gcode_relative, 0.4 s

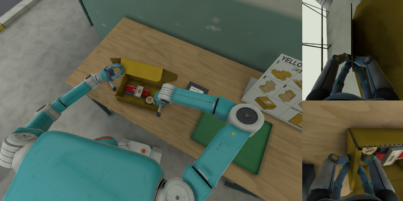R 443 -123 863, 21 20 -96, 68 67 29, 10, tips 0 -12 122, 12 0 122, 0 11 122, -15 0 123. L 516 97 1004, 35 -82 44, 14 -42 -90, 1, tips 0 6 122, 9 0 122, 0 -8 122, -7 0 123. Base. Camera 130 -186 1632, 36 13 -92, 26 -96 -4

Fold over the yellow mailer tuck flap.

T1 G91 G1 X0.0 Y0.0 Z0.0 A0.0 B0.0 C0.0 S0.0
T1 M100 (middle) 0.0 0.0 1.0
T1 M100 (ring) 1.0 0.0 0.0
T2 G91 G1 X6.0 Y0.1 Z-4.8 A-0.3 B-8.8 C0.0 S0.0
T2 M100 (middle) -1.0 -0.1 0.0
